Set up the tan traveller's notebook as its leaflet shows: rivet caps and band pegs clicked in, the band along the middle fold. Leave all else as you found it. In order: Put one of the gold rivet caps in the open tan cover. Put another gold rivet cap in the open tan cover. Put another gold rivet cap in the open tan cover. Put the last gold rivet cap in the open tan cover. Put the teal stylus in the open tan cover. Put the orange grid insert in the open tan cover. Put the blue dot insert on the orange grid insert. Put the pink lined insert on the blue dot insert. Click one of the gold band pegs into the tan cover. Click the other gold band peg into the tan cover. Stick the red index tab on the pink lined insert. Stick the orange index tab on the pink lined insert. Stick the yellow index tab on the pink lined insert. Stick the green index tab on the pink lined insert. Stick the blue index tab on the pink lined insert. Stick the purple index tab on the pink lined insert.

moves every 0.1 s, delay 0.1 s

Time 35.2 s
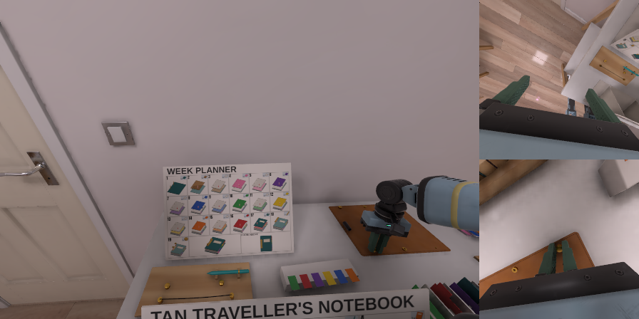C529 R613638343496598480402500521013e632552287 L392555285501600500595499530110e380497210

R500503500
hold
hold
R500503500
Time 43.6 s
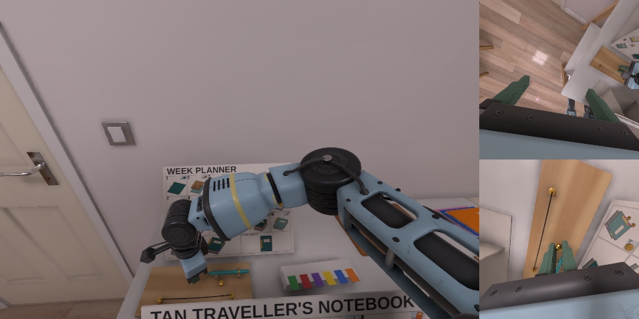C529 R475629320500600500445499584013e547546320 L392555285501600500595499530110e380497210

R554493506
R555494505
R554493506e552488498
R554494506
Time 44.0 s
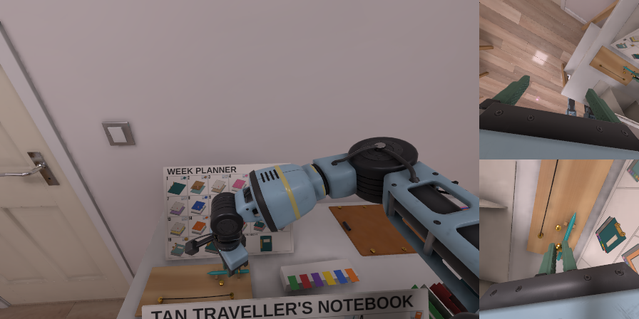C529 R496626323500600500445499584013e565543322 L392555285501600500595499530110e380497210

R553493506
R554494506
R554494506e552494483
R554496506e549496480
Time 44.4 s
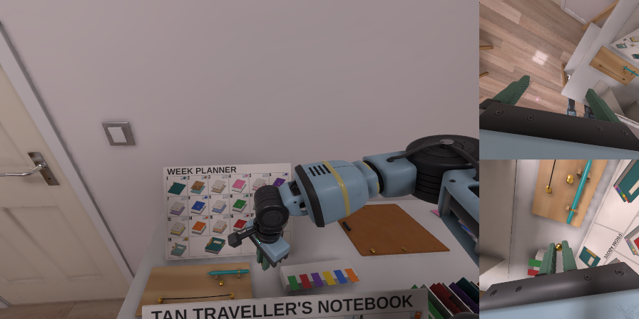C529 R523623326500600500445500584013e594539316 L392555285501600500595499530110e380497210

R553498507e547500477
R554499508
R553500509
R553501509500500500500
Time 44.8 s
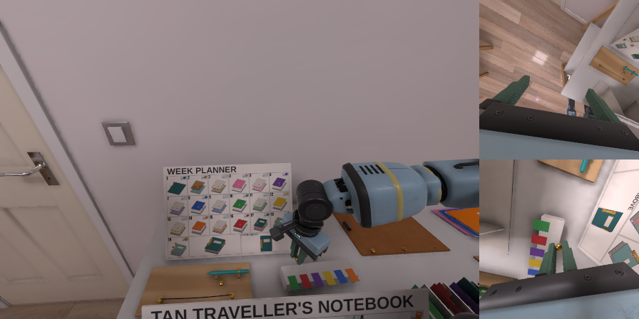C529 R544622329500600500445500584013e610540307 L392555285501600500595499530110e380497210

R553500508
R553500508
R554500509
R553501509
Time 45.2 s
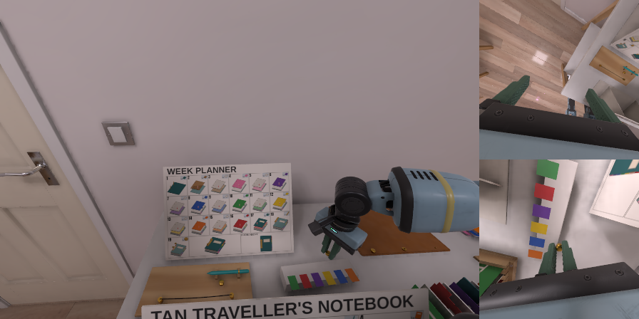C529 R571623333500600500445500583013e630546289 L392555285501600500595499530110e380497210

R554502508
R554503508
R553504508
R553505509
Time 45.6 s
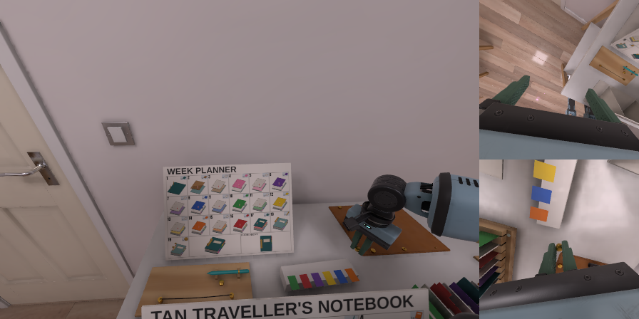C529 R592624336500600500445500584013e637549278 L392555285501600500595499530110e380497210

R553505509501500500500
R554505508
R554505508
R554505508
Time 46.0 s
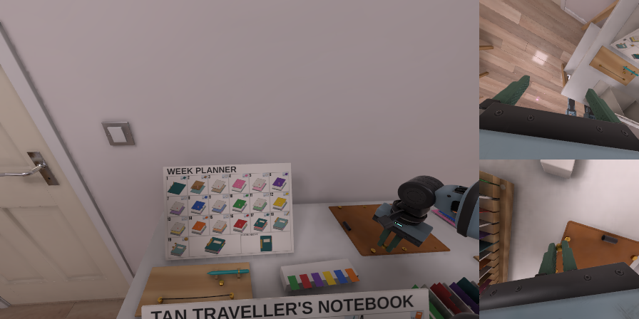C529 R620626340499600500445500584013e642552269 L392555285501600500595499530110e380497210

R553505508
R554505508
R554506508
R553506508
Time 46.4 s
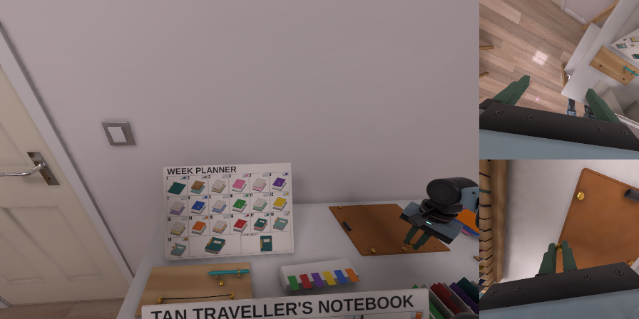C529 R641628342499600500445500584013e642552268 L392555285501600500595499530110e380497210

R553505509
R549506508
R542507507
R526509504501500499500
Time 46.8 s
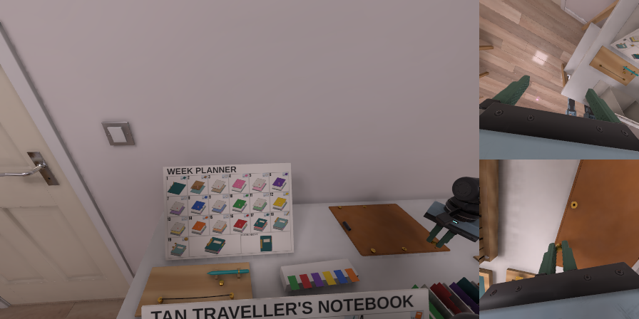C529 R665631346499600499445500584013e637552279 L392555285501600500595499530110e380497210

R510510502
R503506501500500499500
hold
hold
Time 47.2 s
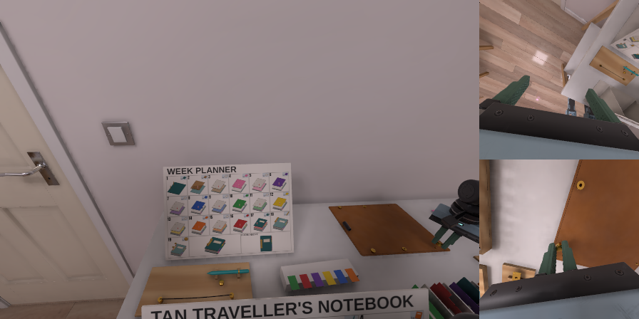C529 R668634346500600500445500583013e636554281 L392555285501600500595499530110e380497210

hold
hold
R502506501
R503512503
R502511502
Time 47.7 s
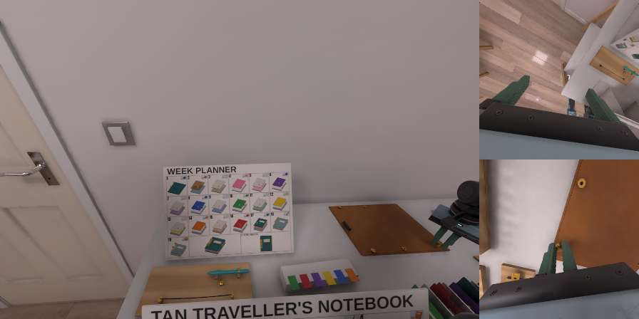C529 R669635347500600500445500584013e635554282 L392555285501600500595499530110e380497210

R501508501
R500506500
R500504500
R500503500
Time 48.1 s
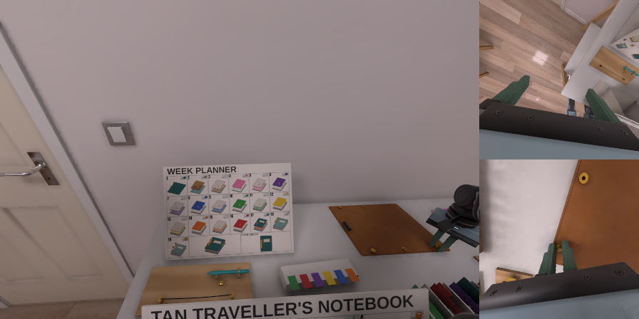C529 R669639347500600500445500583013e633556285 L392555285501600500595499530110e380497210

hold
hold
R500504500
R500506500
R500509500
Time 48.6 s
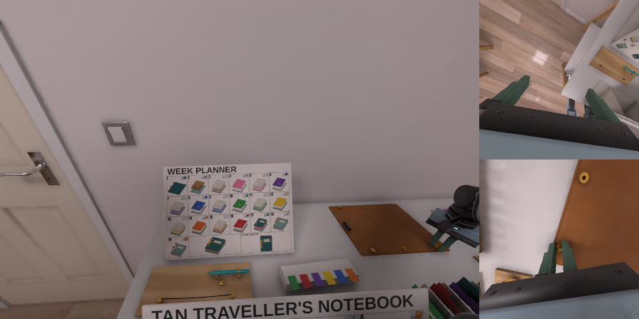C529 R669639347500600500445500584013e633557285 L392555285501600500595499530110e380497210

R500510500
R500507500
R500502500
R500501500
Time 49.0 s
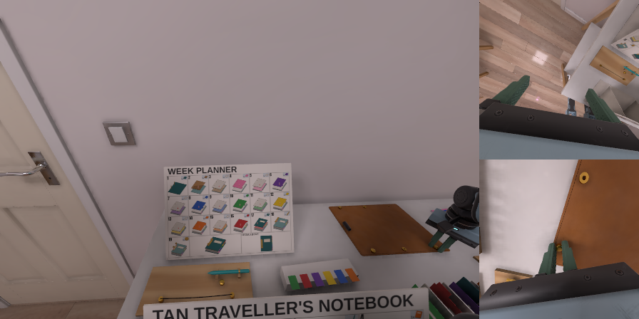C529 R669639347500600500445500584013e633557285 L392555285501600500595499530110e380497210

hold
hold
hold
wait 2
Re499497503
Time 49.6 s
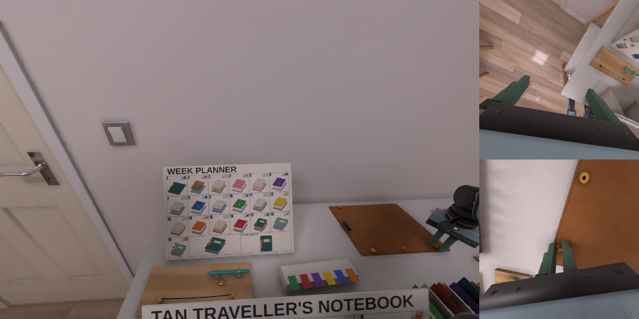C529 R669639347500600500445500584013e633556285 L392555285501600500595499530110e380497210

hold
Re498496503
hold
hold
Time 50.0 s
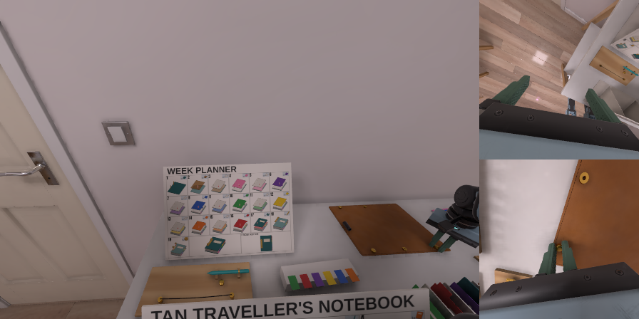C529 R669639347500600500445500583013e633555286 L392555285501600500595499530110e380497210

hold
hold
R500501500500500500511
hold
hold
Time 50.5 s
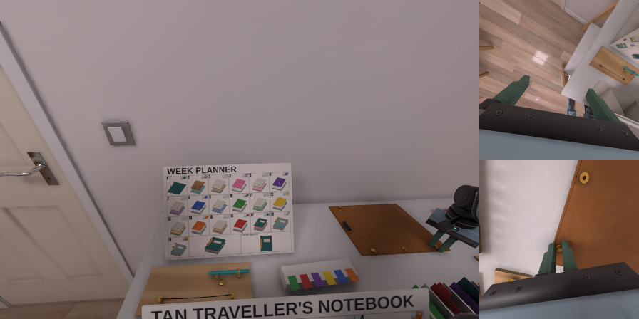C529 R669639347500600500445500583024e633555286 L392555285501600500595499530110e380497210

hold
R500497500
R500488500
R494482499500502500500
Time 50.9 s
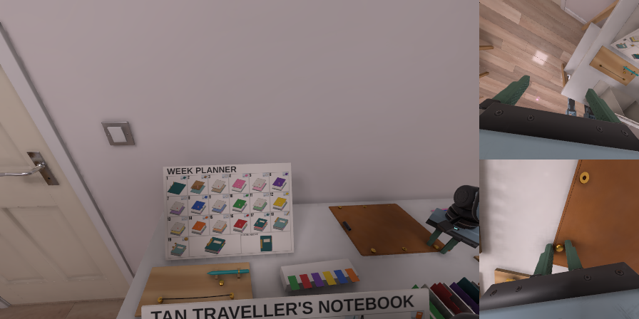C529 R669638347500600500445500583024e633554285 L392555285501600500595499530110e380497210

R477485497500505501500
R462490496500508501500
R454491496501511501500
R448490496501512501500
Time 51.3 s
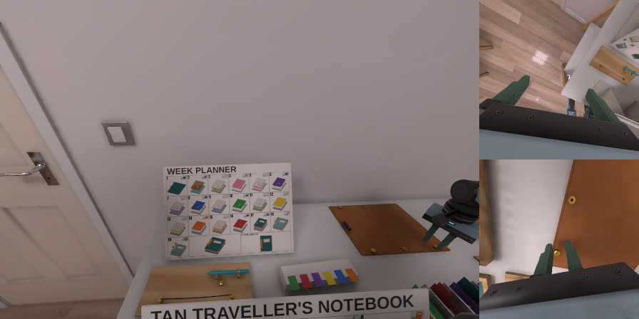C529 R659633346500600500451499587024e638551277 L392555285501600500595499530110e380497210

R446490495501512501500
R445490494501512501500
R445490494501513502500
R445491493500514502500
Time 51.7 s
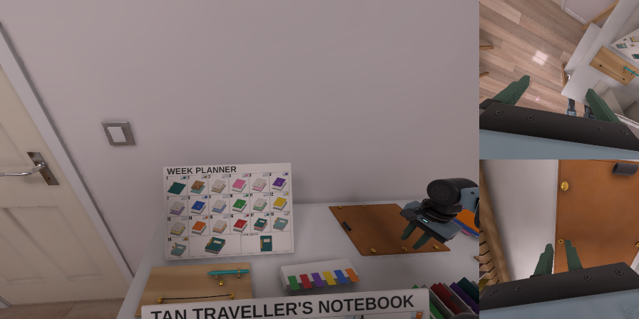C529 R636628344500600503468497595024e642552269 L392555285501600500595499530110e380497210

R445493492500516502500
R444494491501520503500
R445495490501523504500
R445495490501523504500
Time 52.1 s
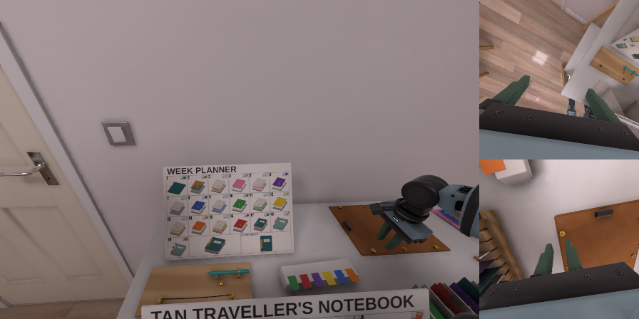C529 R612625341498600506493494600024e642552269 L392555285501600500595499530110e380497210

R445496489501523503500
R446495490501523503500
R446495490501523504500
R447495490501523504500
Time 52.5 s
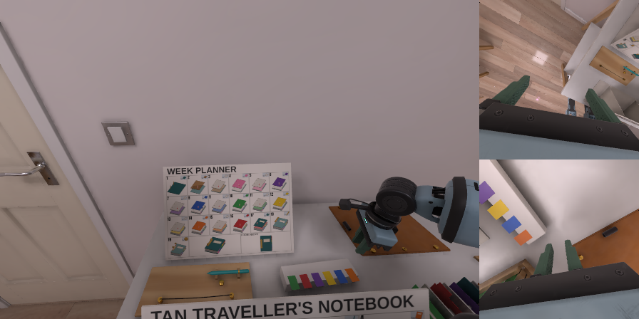C529 R587622337497599510528492596024e639550275 L392555285501600500595499530110e380497210

R446496490501523503500e482493531
R446498490500523503500e478491534
R447500491500519503500e474493535
R447503491500515503500e467497537
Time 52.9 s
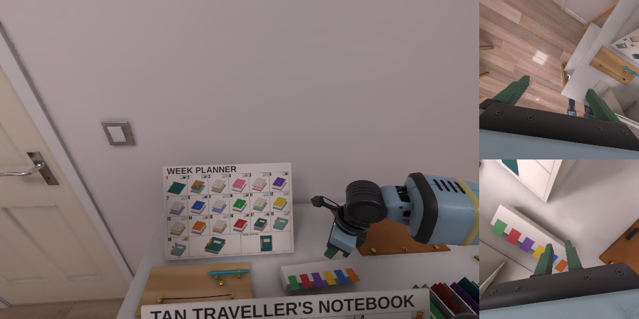C529 R563620332496599513560492580024e631547288 L392555285501600500595499530110e380497210

R447506490500513503500e462499537
R446507491501512503500e458500536
R446508491501512503500e454501534
R446508492500512503500
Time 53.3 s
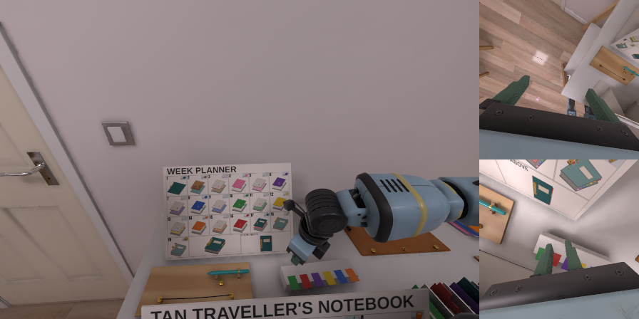C529 R536623328495599516577494564024e609547309 L392555285501600500595499530110e380497210

R447508492500512502500
R447508492501512502500
R446508491501512503500e446509518
R447508491501512503500e447508514
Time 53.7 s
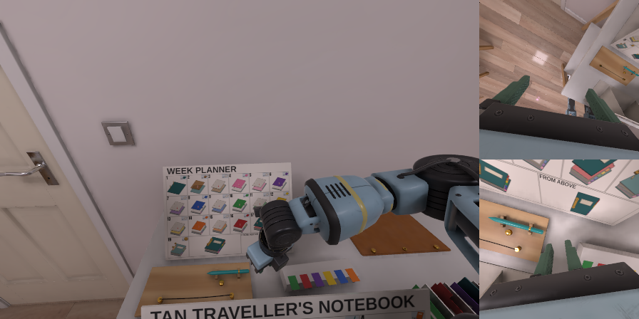C529 R512627324494598517587496548024e585550319 L392555285501600500595499530110e380497210

R446508492501512503500e446511510
R447509492500511503500e447513505
R463505494500508502500
R486502497
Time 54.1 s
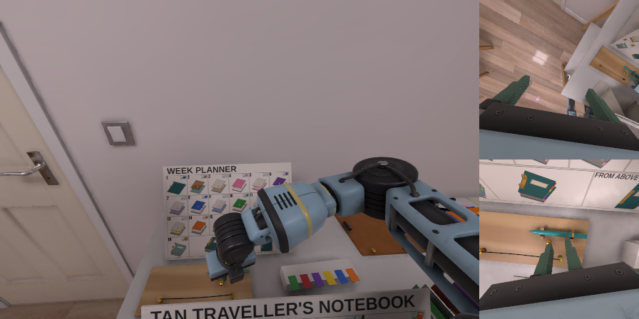C529 R489630320494598519595500533024e564555322 L392555285501600500595499530110e380497210

hold
hold
hold
hold
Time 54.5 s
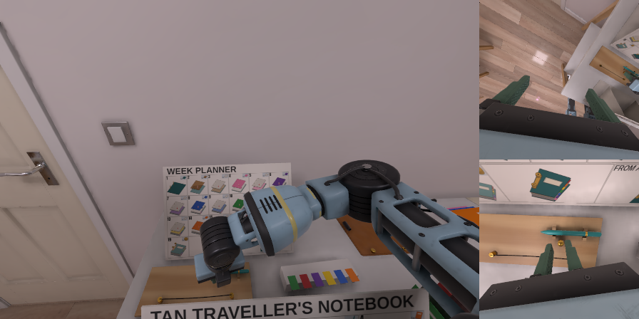C529 R487631320494598519595500531024e563555322 L392555285501600500595499530110e380497210

R501507502501505500500
R503513503501510500500
R502513502500508500500
R501510501
